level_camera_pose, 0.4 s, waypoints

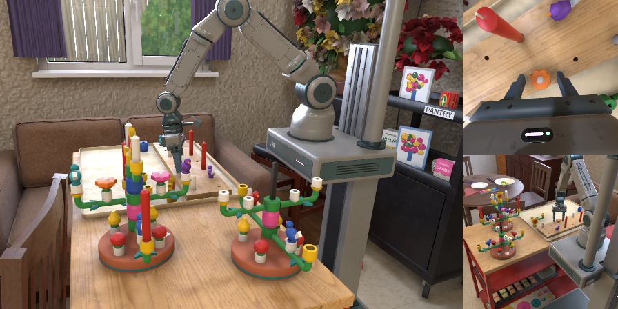R -160 447 1178, 17 99 0, 0 0 -100, 63. Base. Camera 493, 1 32 95, 100 -4 0
R460612545517599500500500400063 B500500500

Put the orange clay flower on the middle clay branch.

R460612545517599500501500400023
